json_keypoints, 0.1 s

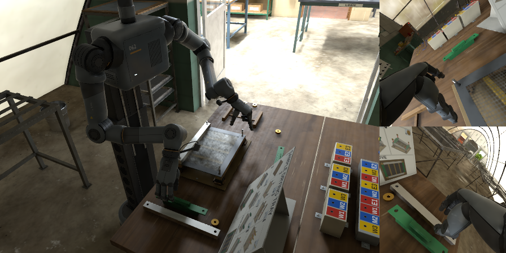R 462 -267 113, 1 0 -100, 33 -94 0, 35, tips 17 21 124, 26 72 125, 6 72 125, -15 73 121. L 440 285 93, 0 0 -100, -96 -29 0, 63, tips 17 9 123, 28 -97 126, 6 -44 75, -13 -41 66. Base. Camera 991 -745 893, -54 62 -57, 78 63 -6
{"right": {"points": [461.1, -266.5, 233.0, 452.6, -240.5, 113.0, 471.0, -292.5, 113.1], "thumb": [17.0, 20.5, 123.8], "index": [25.8, 72.1, 125.0], "middle": [5.6, 72.3, 125.0], "ring": [-14.9, 72.9, 121.1]}, "left": {"points": [439.4, 284.9, 212.9, 400.2, 272.9, 92.8, 479.4, 296.5, 93.1], "thumb": [16.8, 8.8, 123.1], "index": [28.1, -96.9, 126.2], "middle": [5.6, -43.8, 74.6], "ring": [-13.1, -40.5, 66.3]}, "base": [0.0, 0.0, 0.000]}

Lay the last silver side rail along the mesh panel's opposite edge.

{"right": {"points": [472.3, -286.6, 212.9, 466.4, -259.6, 92.9, 479.0, -313.6, 92.9], "thumb": [16.9, 20.6, 123.8], "index": [25.9, 72.1, 125.1], "middle": [5.6, 72.2, 125.0], "ring": [-15.0, 72.6, 121.1]}, "left": {"points": [439.5, 284.7, 213.2, 400.2, 272.8, 93.1, 479.4, 296.4, 93.3], "thumb": [17.1, 8.2, 123.3], "index": [28.3, -101.2, 124.6], "middle": [5.6, -43.8, 74.1], "ring": [-13.2, -40.5, 65.8]}}
